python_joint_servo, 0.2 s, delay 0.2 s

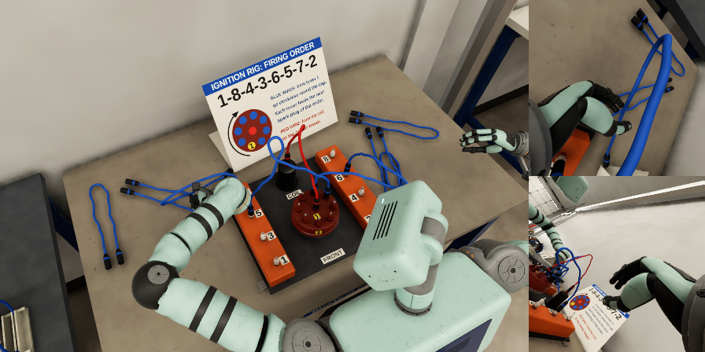R joints -44 72 60 111 -14 71 69, 362 -402 236, 51 71 -48, 24 42 87, 22, tips 12 22 104, 20 57 105, 5 57 105. L joints 111 72 -96 111 -149 92 31, 635 275 108, 95 8 -30, 30 -45 84, 26, tips 12 -20 104, 20 -59 105, 6 -58 105. Torso joints 139. Base. Camera 5 333 1052, 52 -23 -83, -44 -90 -3
right.servo_j([-0.760, 1.250, 1.050, 1.939, -0.248, 1.238, 1.196])
right.gripper.move(0.022)
right.move_thumb(0.012, 0.022, 0.104)
right.move_index(0.020, 0.057, 0.105)
right.move_middle(0.005, 0.057, 0.105)
left.servo_j([1.932, 1.252, -1.672, 1.938, -2.608, 1.608, 0.537])
left.gripper.move(0.026)
left.move_thumb(0.012, -0.020, 0.104)
left.move_index(0.020, -0.059, 0.105)
left.move_middle(0.006, -0.058, 0.105)
torso.move(0.139)
base.move(0.000, 0.000, 0.000)

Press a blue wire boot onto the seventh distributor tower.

left.servo_j([1.916, 1.237, -1.670, 1.903, -2.608, 1.586, 0.533])
left.gripper.move(0.025)
left.move_thumb(0.012, -0.021, 0.104)
left.move_index(0.020, -0.058, 0.105)
left.move_middle(0.006, -0.057, 0.105)
